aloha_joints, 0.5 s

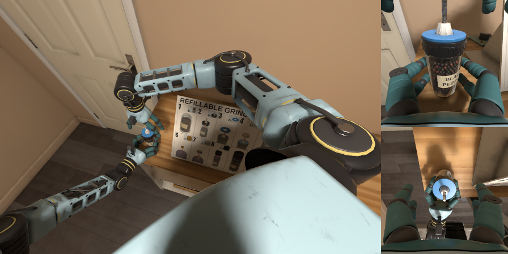R joints 78 25 -93 85 -100 81 22, 499 -79 1028, 0 0 -100, -79 -62 0, 112, tips 19 -65 131, 19 66 131, -19 66 131, -19 -66 131. L joints 56 17 -120 66 79 37 83, 496 -75 929, 48 -86 -17, -88 -48 0, 49, tips 18 32 131, 19 -34 131, -19 -34 131, -19 32 131. Torso joints 868. Base. Head -35 57. Camera 111 -40 1555, 45 -31 -84, -57 -82 0
[0.985, 0.290, -2.098, 1.143, 1.375, 0.646, 1.444, 0.44, 0.018, 0.032, 0.131, 0.019, -0.034, 0.131, -0.019, -0.034, 0.131, -0.019, 0.032, 0.131, 1.361, 0.436, -1.618, 1.476, -1.753, 1.417, 0.392, 1.00, 0.019, -0.065, 0.131, 0.019, 0.066, 0.131, -0.019, 0.066, 0.131, -0.019, -0.066, 0.131, 0.868, 0.000, 0.000, 0.000, -0.605, 0.992]

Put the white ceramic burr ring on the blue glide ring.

[0.981, 0.284, -2.102, 1.131, 1.370, 0.652, 1.453, 0.31, 0.018, 0.001, 0.121, 0.020, 0.017, 0.104, -0.018, 0.018, 0.104, -0.018, -0.017, 0.105, 1.415, 0.508, -1.579, 1.425, -1.697, 1.465, 0.184, 0.71, 0.019, -0.045, 0.131, 0.019, 0.047, 0.131, -0.019, 0.046, 0.131, -0.019, -0.048, 0.131, 0.867, 0.000, 0.000, 0.000, -0.603, 0.991]
